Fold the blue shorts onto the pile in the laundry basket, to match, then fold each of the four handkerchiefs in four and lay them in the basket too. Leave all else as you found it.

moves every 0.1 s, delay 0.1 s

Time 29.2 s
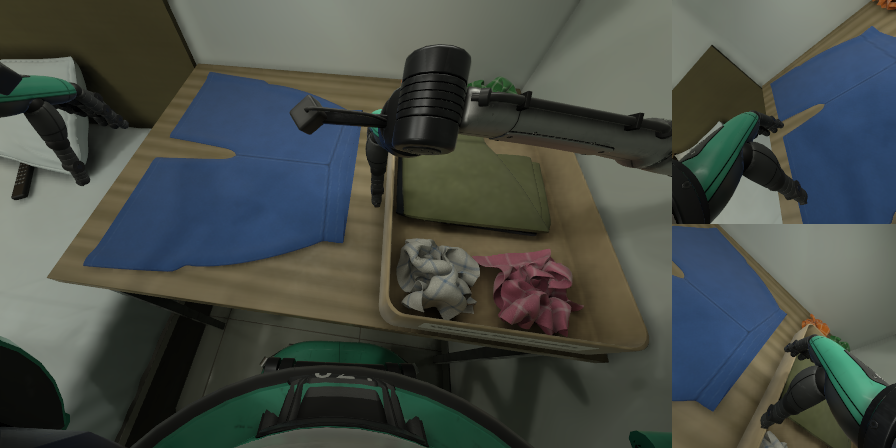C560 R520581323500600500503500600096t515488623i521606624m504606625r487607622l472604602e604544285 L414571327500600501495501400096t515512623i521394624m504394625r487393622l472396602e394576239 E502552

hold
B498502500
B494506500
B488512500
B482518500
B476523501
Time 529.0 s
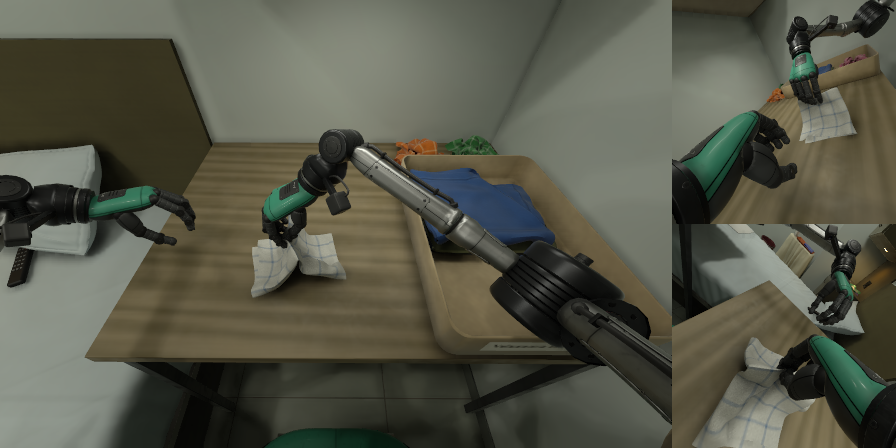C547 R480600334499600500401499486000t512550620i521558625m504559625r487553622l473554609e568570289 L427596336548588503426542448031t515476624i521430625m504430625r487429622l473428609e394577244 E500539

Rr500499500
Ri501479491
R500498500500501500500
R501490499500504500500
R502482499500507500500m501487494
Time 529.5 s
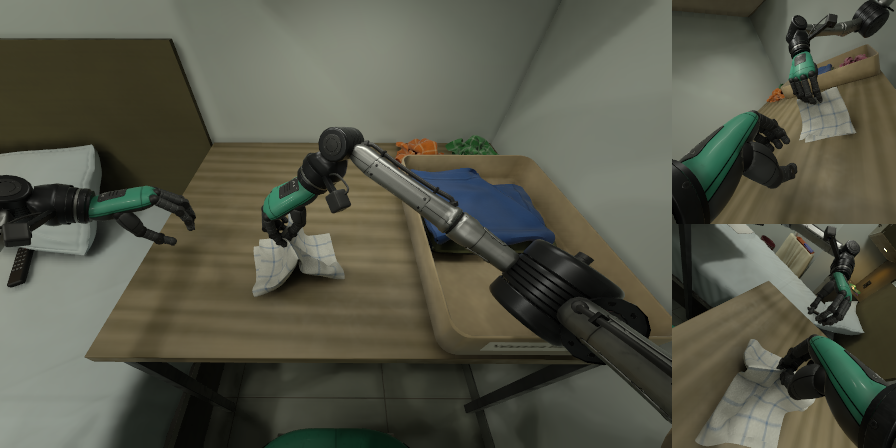C547 R480599334499600500401499487000t512551620i523556625m504561626r487552622l473554609e568570289 L427596336548588503426542448031t515476624i521430625m504430625r487429622l473428609e394577244 E500539

R503478499500508500500
R502477498500508500500i495482492
R502477498500508499500
R502477499500508499500
R502477499500508500500i499481491l500499500
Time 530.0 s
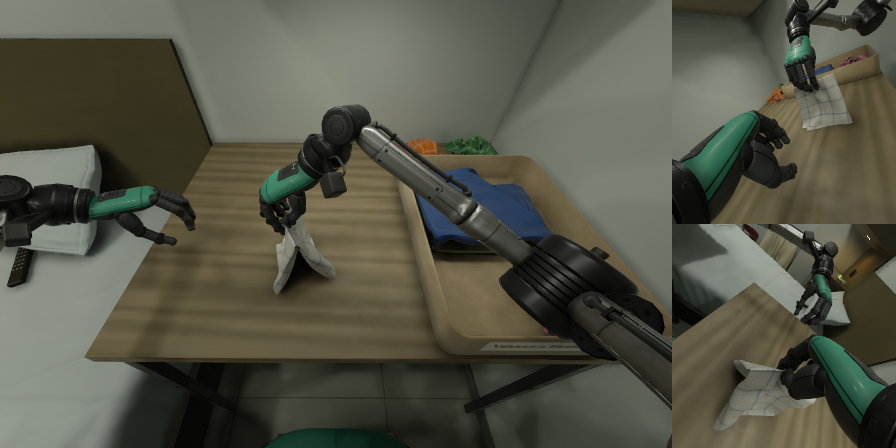C547 R481588333499600500400499501000t510551619i521556625m504561626r487552622l473554609e571567290 L427596336548588503426542448031t515476624i521430625m504430625r487429622l473428609e394577244 E500539

R503477499500508500500t509523487
R503478499500508500500
R502479499500508500500
R501486499500505499500
hold
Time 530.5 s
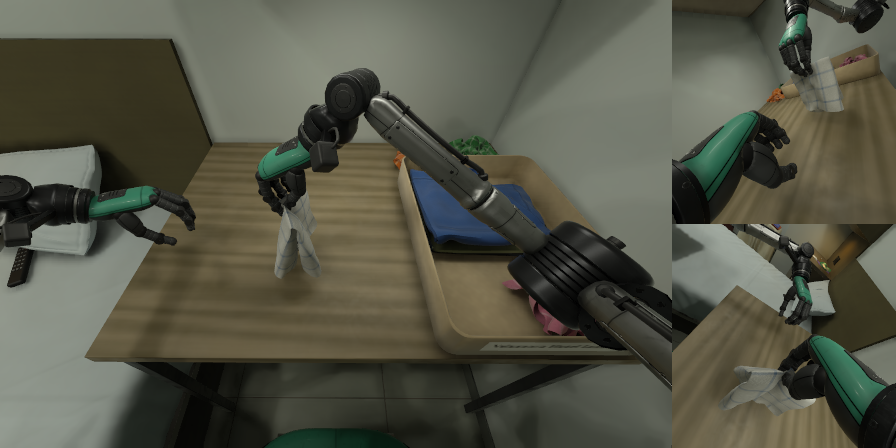C547 R483577333499600500401499515000t508551619i519556625m503561627r487552622l473553609e573564292 L427596336548588503426542448031t515476624i521430625m504430625r487429622l473428609e394577244 E500539

hold
hold
hold
hold
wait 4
B500507500
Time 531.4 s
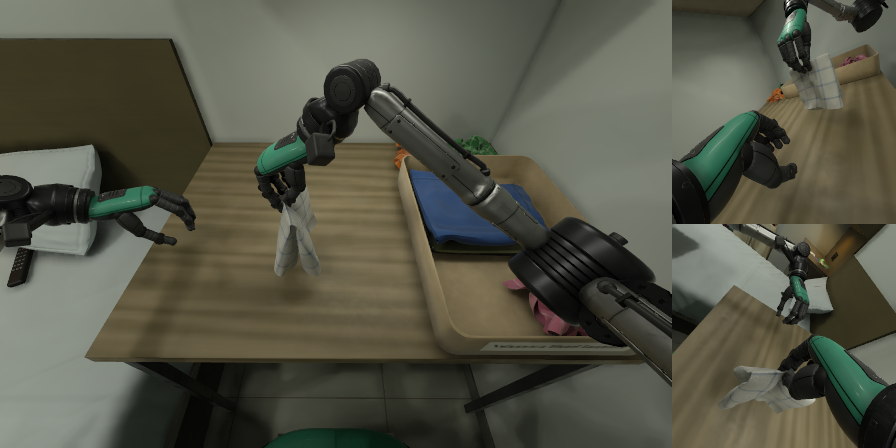C547 R483576333500600500401500517000t508551619i519556625m503561627r487552622l473553609e573563292 L427596336548588503426542448031t515476624i521430625m504430625r487429622l473428609e394577244 E500539

B500519501
R497500500500500500500 B500528501
B500529501
B500521501
hold
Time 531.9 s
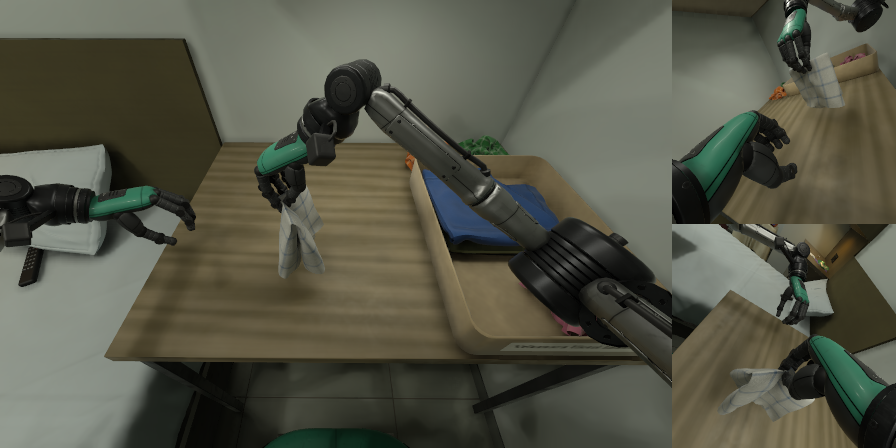C547 R483576333500600500401500517000t508551619i519556625m503561627r487552622l473553609e574563292 L427597336548588503426542448031t515476624i521430625m504430625r487429622l473428609e395577244 E500539

Ri501480491
hold
hold
Rm500485493
hold
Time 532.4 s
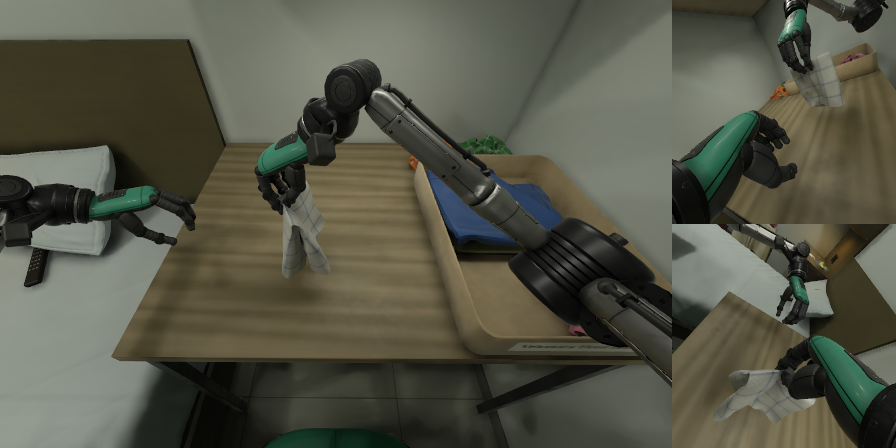C547 R483576333500600500401500517000t510551619i523554625m505562627r487552622l473553609e572563292 L427596336548588503426542448031t515477624i521430625m504430625r487429622l473428609e394577244 E500539

hold
hold
hold
hold
hold
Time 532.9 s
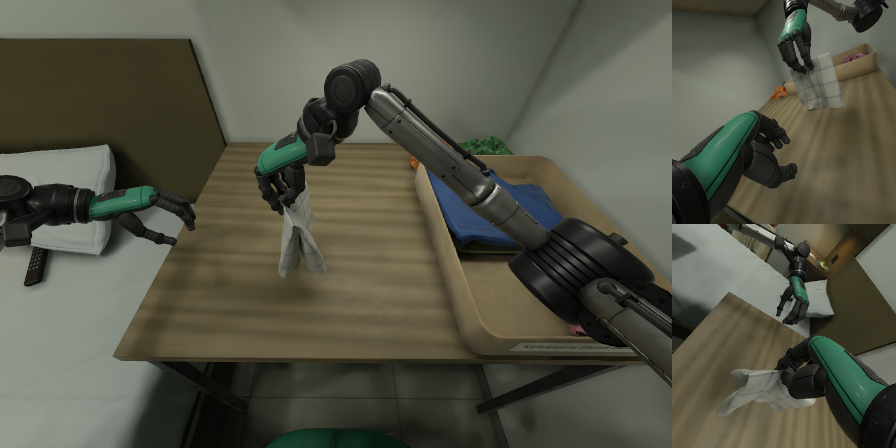C547 R483576333500600500401500517000t510552619i524554625m503561627r487552622l473553609e572563292 L427596336548588503426542448031t515477624i521430625m504430625r487429622l473428609e394577244 E500539

hold
hold
hold
hold
hold
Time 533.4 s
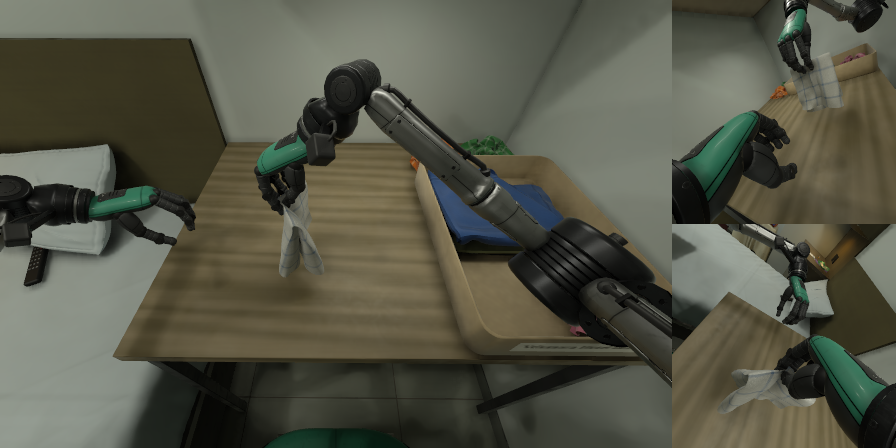C547 R483576333500600500401500517000t510552619i524554625m503561627r487552622l473553609e573563292 L427596336548588503426542448031t515477624i521430625m504430625r487429622l473428609e394577244 E500539

hold
hold
hold
R516500495500499500500
R531500491500498500500
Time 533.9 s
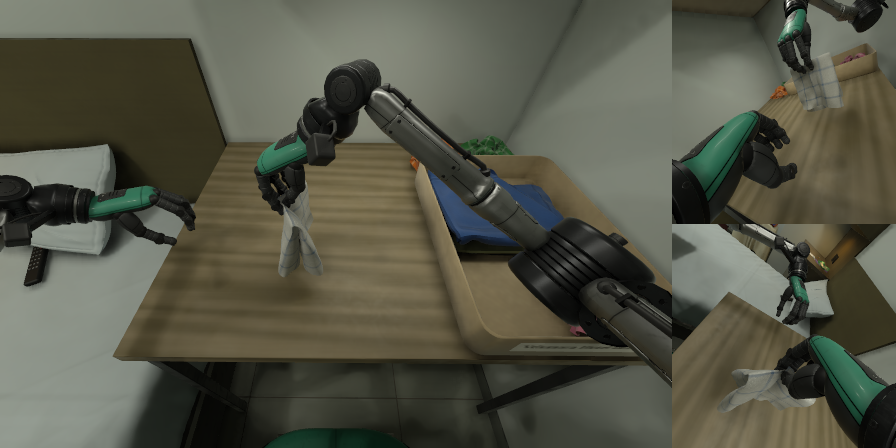C547 R483576333500600500401500517000t510552619i524554625m503561627r487552622l473553609e573563292 L427596336548588503426542448031t515477624i521430625m504430625r487429622l473428609e394577244 E500539

R540500489500497500500
R540499489500496500500
R539500489
R538500489499497499500
R538500489499496499500
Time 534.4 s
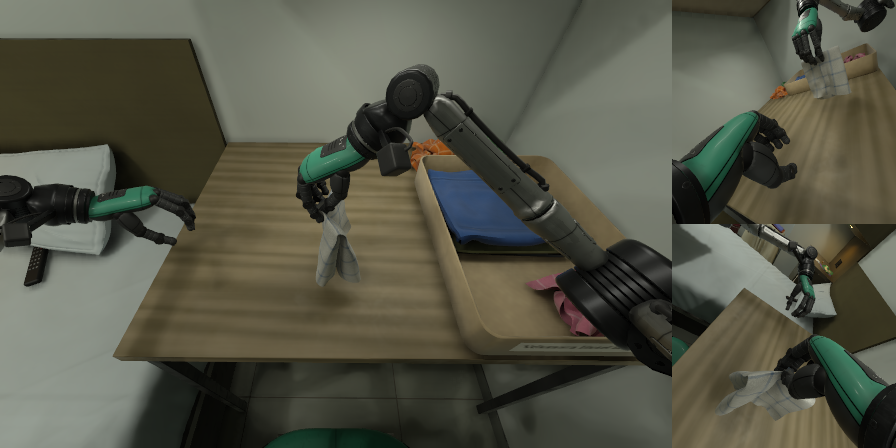C547 R501576328499600501401499512000t510552619i524554625m503561627r487552622l473553609e588566286 L427596336548588503426542448031t515477624i521430625m504430625r487429622l473428609e394577244 E500539

R539500489499496500500
R539500489500497500500
R539500489500497499500
R538500489499497499500
R538500490499497499500
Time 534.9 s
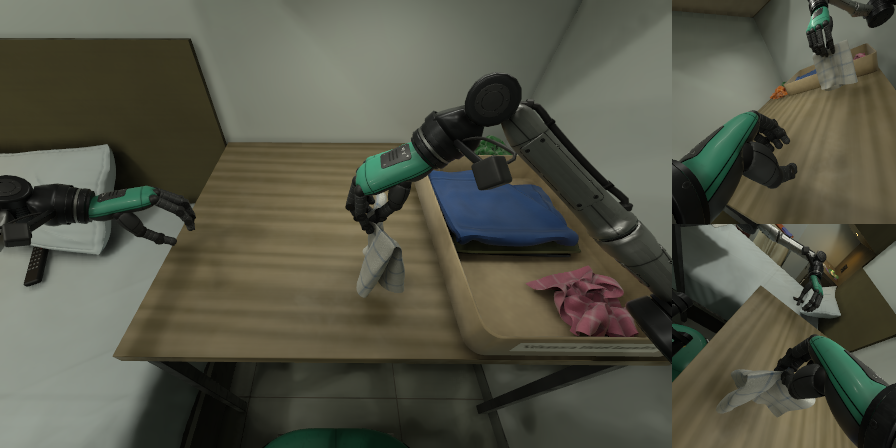C547 R522576322500600501400500506000t510552619i524554625m503561627r487552622l473553609e603566276 L427596336548588503426542448031t515477624i521430625m504430625r487429622l473428609e394577244 E500539

R536502492
R534505493
R533506495
R532506495
R532506495
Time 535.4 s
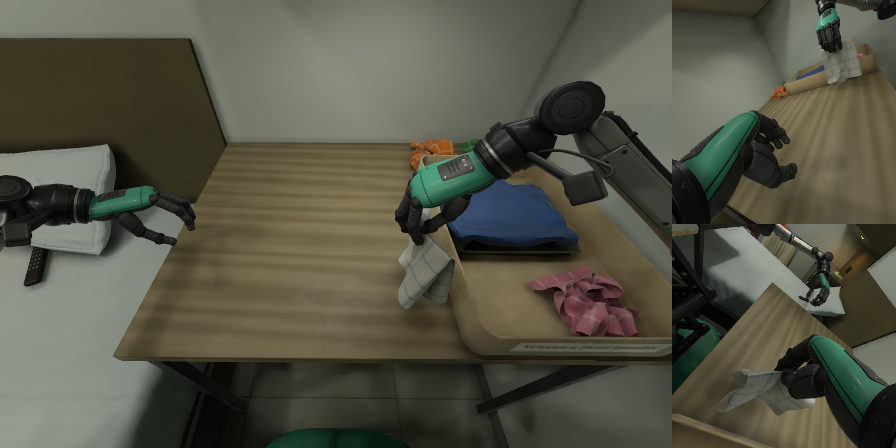C547 R540578318500600501400500504000t510552619i524554625m503561627r487552622l473553609e615564263 L427596336548588503426542448031t515477624i521430625m504430625r487429622l473428609e394577244 E500539

R532506495
R532506495
R532507495
R529511496
R527515498499500498500
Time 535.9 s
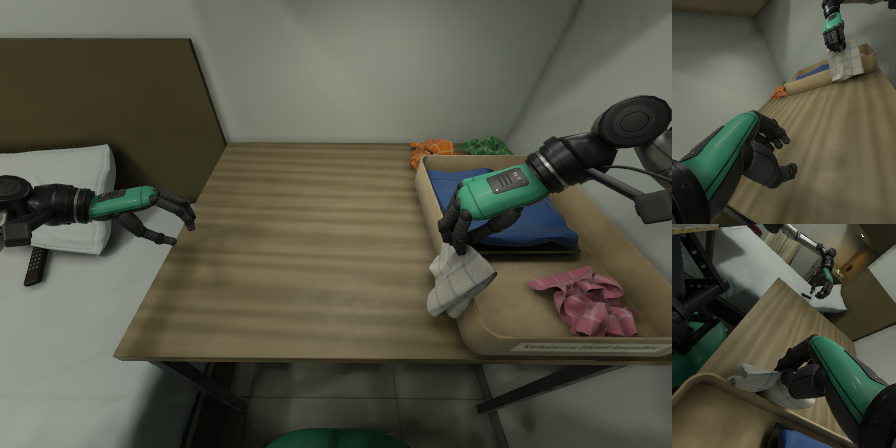C547 R558581316500600501400500504000t510552619i524554625m503561627r487552622l473553609e624559251 L427596336548588503426542448031t515477624i521430625m504430625r487429622l473428609e394577244 E500539

R525517500499500497500
R525517500500499497500
R525517499500499497500
R523516499500500497500
R515509499
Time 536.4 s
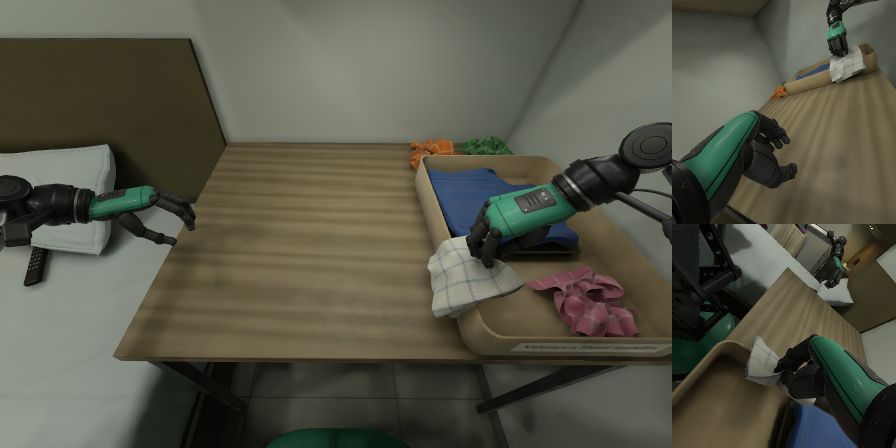C547 R571590315504600500400504503000t510552619i524554625m503561627r487552622l473553609e628554243 L427596336548588503426542448031t515477624i521430625m504430625r487429622l473428609e394577244 E500539

hold
R500500500
hold
hold
hold
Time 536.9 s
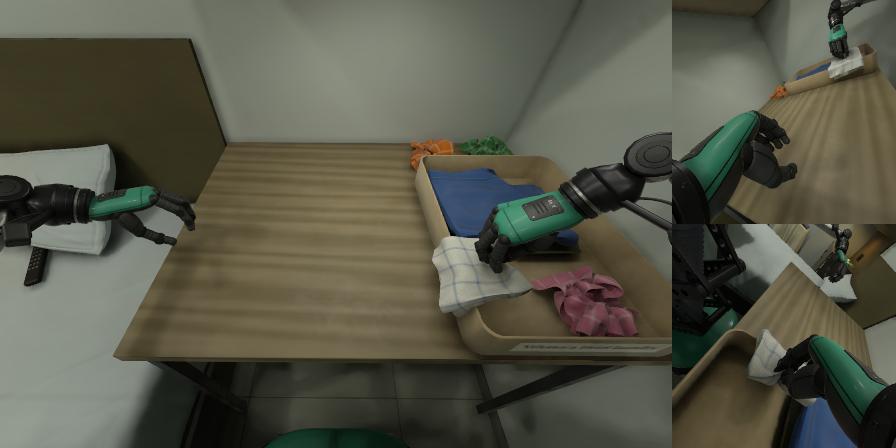C547 R575593315505600500400505504000t510552619i524554625m503561627r487552622l473553609e629553242 L427596336548588503426542448031t515477624i521430625m504430625r487429622l473428609e394577244 E500539

hold
hold
hold
hold
hold
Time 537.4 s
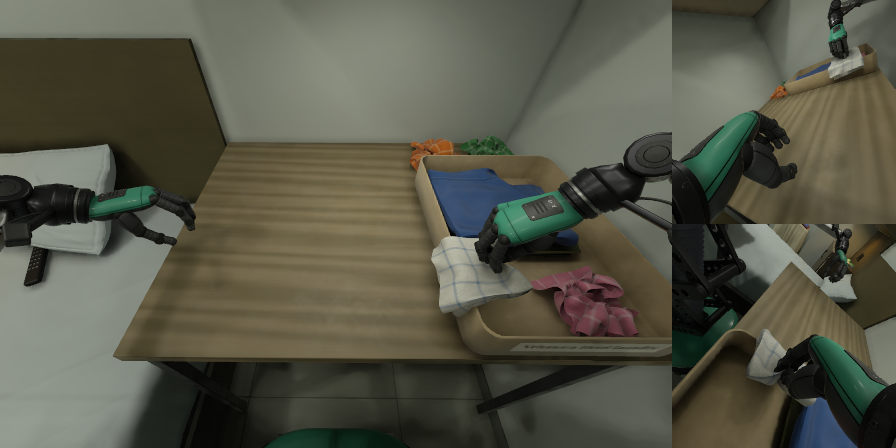C547 R575593315505600500400505504000t510552619i524554625m503561627r487552622l473553609e629553242 L427596336548588503426542448031t515477624i521430625m504430625r487429622l473428609e394577244 E500539

hold
R509508500
R517516499
R520519499
R520519500e503493494
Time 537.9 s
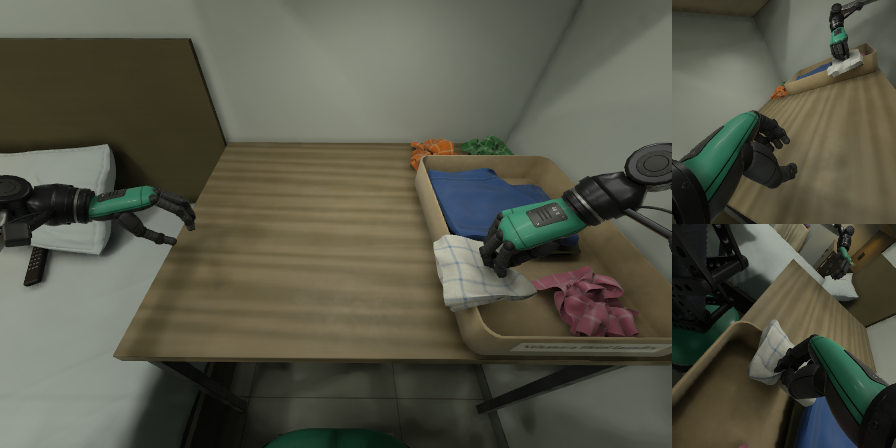C547 R580597315505600500400505504000t510552619i524554625m503561627r487552622l473553609e630552240 L427596336548588503426542448031t515477624i521430625m504430625r487429622l473428609e394577244 E500539

R520519500
R519518500
R518516500
R517514500
R515513499
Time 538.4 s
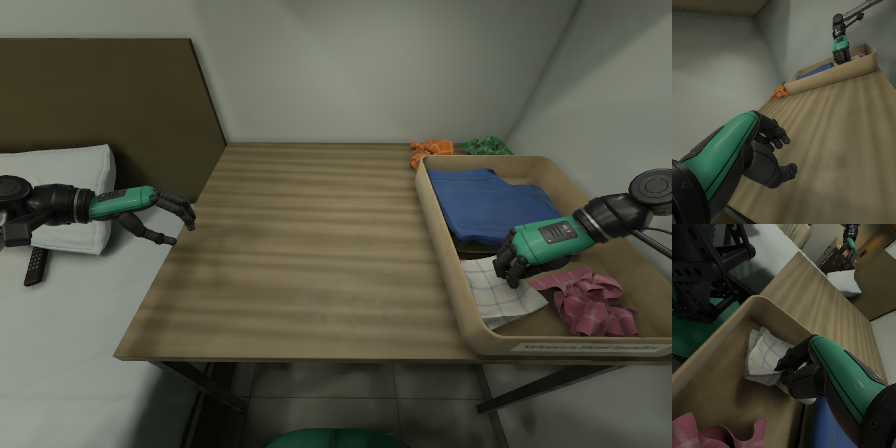C547 R590607315505600500400505504000t510552619i524554625m503561627r487552622l473553609e630550238 L427596336548588503426542448031t515477624i521430625m504430625r487429622l473428609e394577244 E500539

R515512499
R515512500
R514511500
R509507500
hold
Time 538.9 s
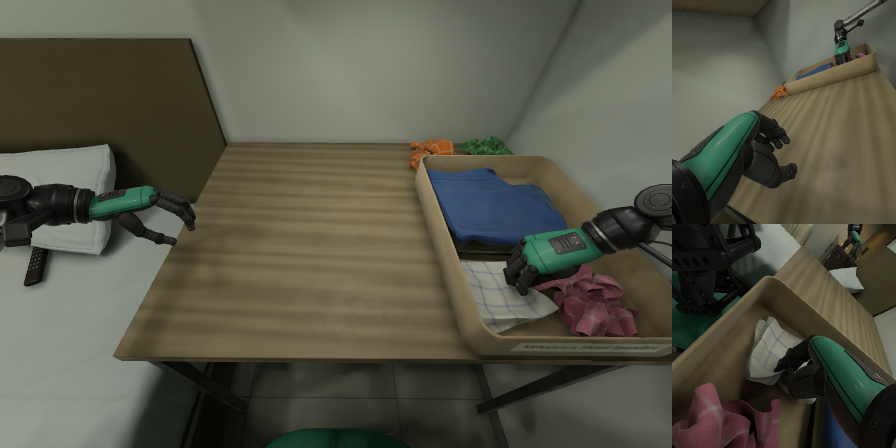C547 R597613315505600500400505504000t510552619i524554625m503561627r487552622l473553609e630551237 L427596336548588503426542448031t515477624i521430625m504430625r487429622l473428609e394577244 E500539

hold
hold
R501500500t508520489i496484493m502487494
R503500500t506506497i497492496m502491496r500502500l500503500
R504500500t505488504i498502500m501497498r500507500l500505500
R504500500t505484505i499503500l500505500
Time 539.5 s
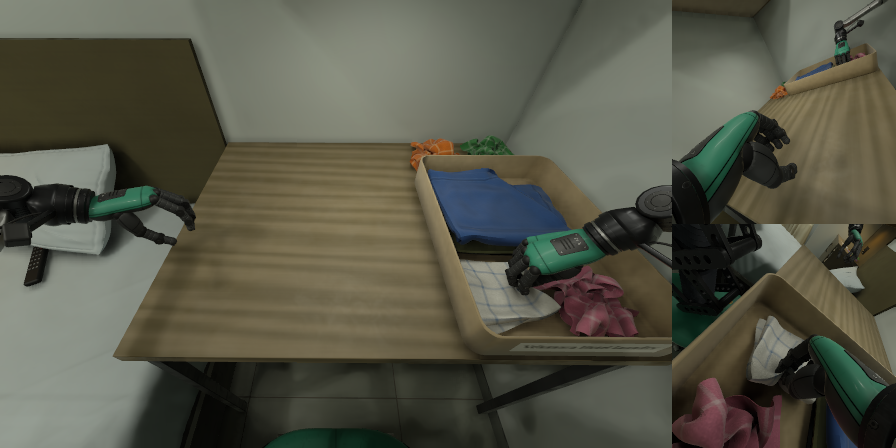C547 R598613315505600500400505504000t510551619i522555625m503561627r487553622l473555609e630551237 L427596336548588503426542448031t515477624i521430625m504430625r487429622l473428609e394577244 E500539

R504499499t507477505i499509500m501502498r500508499l500506500
R503499499t505484503i499505500m501501499r500503500
R503500500t501489501i500508501m500506501r500506500l500507500
R504499500t499498500i500502500m500503500r500503500
R505494500t499498499i500504500m500506500r500506500l500507500
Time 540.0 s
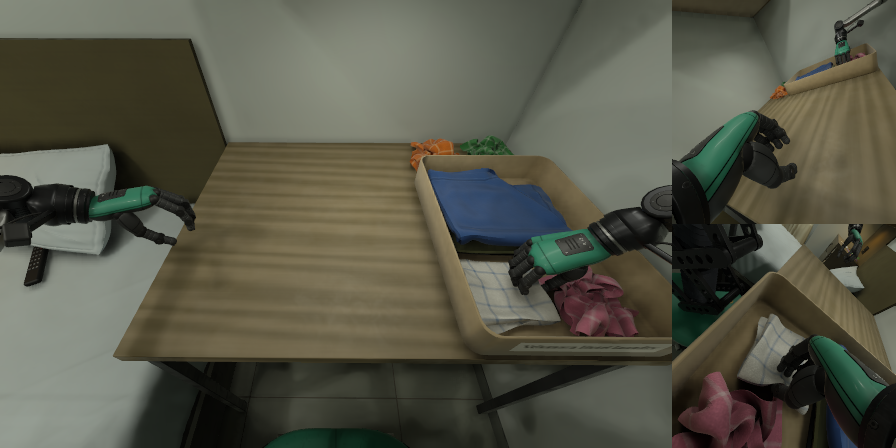C547 R600614315505600500400505504020t516528625i521564625m504562625r487563622l473564609e631551236 L427596336548588503426542448031t515477624i521430625m504430625r487429622l473428609e394577244 E500539

R506489500t499500500i500501500m500502500r500503500l500504500
R507487500t500498500i500504500m500504500r500504500l500504500
R507485500t500497500r500503500l500503500
R504479499500504500500i500503500m500503500l500503500
R501473498500508501500t500498500r500502500
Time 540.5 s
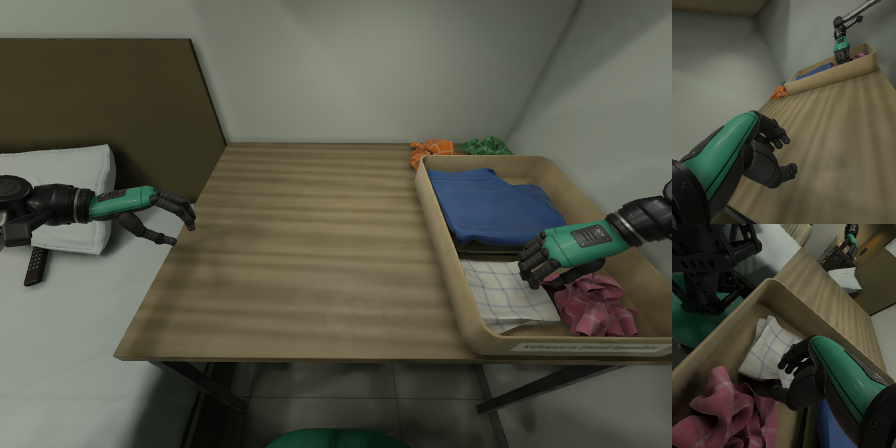C547 R603607315505600500400505504027t515526624i521568625m504568625r487569622l473570609e631548236 L427596336548588503426542448031t515477624i521430625m504430625r487429622l473428609e394577244 E500539

R498471497500510502500t500498500i500502500m500502500r500502500l500502500e506435496
R498470498501511502500t500497500i500503500m500503500r500503500l500503500e500430497
R500470498501511502500m500502500e495441495
R500470497501511502500t500497500i500503500m500502500r500502500l500503500e493456492
R500471497500511502500e493467489
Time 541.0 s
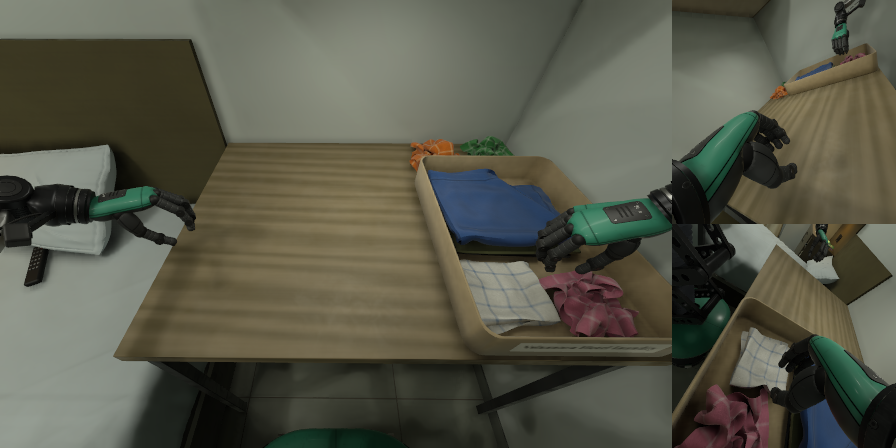C547 R603592314502600500403502523034t515522624i521571625m504571625r487572622l473574609e632519234 L427596336548588503426542448031t515477624i521430625m504430625r487429622l473428609e394577244 E500539

R500472498500510502500m500501500e493473488
R500483498500506501500e496485492
R500494499
hold
hold
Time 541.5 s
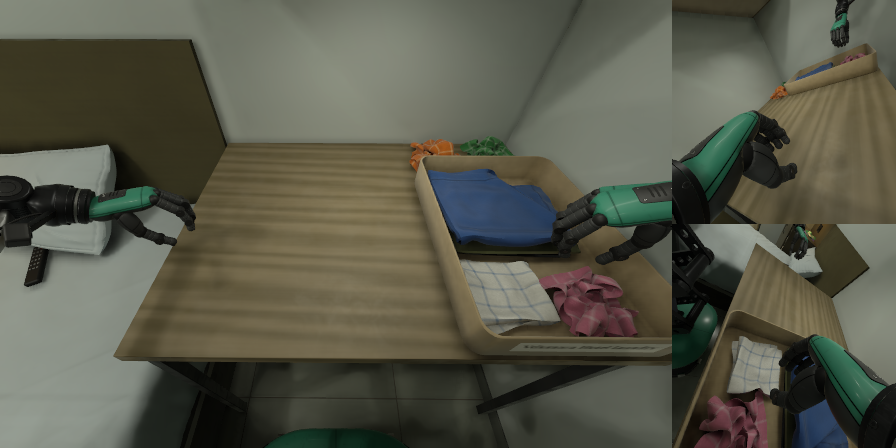C547 R603583313501600500406500534037t515521624i521573625m504572625r487573622l473575609e630508229 L427596336548588503426542448031t515477624i521430625m504430625r487429622l473428609e394577244 E500539

R500500500
R497500499
R492502499499497500500
R486504499497494500500e504515507
R480506499496492500500e507527508
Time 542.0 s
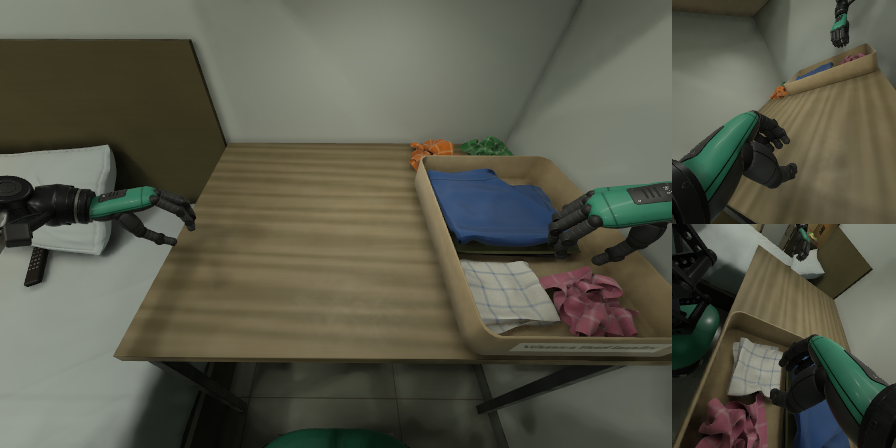C547 R601583313501600499405501531037t515521624i521573625m504572625r487573622l473575609e630509230 L427596336548588503426542448031t515477624i521430625m504430625r487429622l473428609e394577244 E500539

R478506499496492499500e507532508
R479505499496492497500e506536510
R482505499497494495500e506544508
R489504500498499494500e503549504
R498502502500504493500e499552501
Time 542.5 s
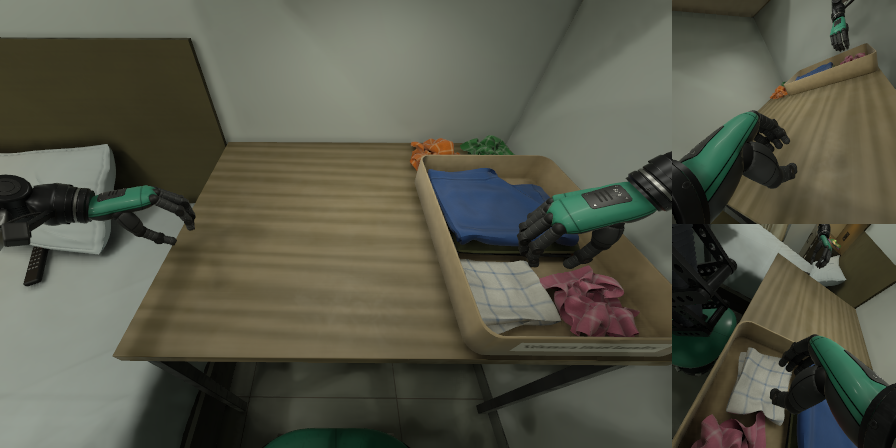C547 R591586312507600493402508519037t515521624i521573625m504572625r487573622l473575609e633526234 L427596336548588503426542448031t515477624i521430625m504430625r487429622l473428609e394577244 E500539

R508502502501509492500e495554498
R518503500500515491500e492552493
R526502498500521491500e489548490
R532502494500524492500e487543487
R534504489498525493500e486538486
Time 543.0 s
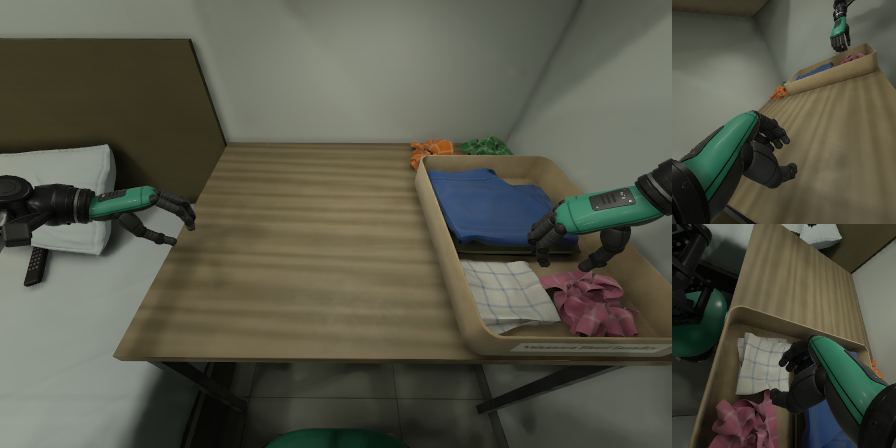C547 R600588312518598489413521544037t515521624i521573625m504572625r487573622l473575609e630554232 L427596336548588503426542448031t515477624i521430625m504430625r487429622l473428609e394577244 E500539

R532505486497525494500e486530486
R528505485497522495500e488523488
R521504487498516496500e491516490
R512503492498510497500e495509495
R505501497
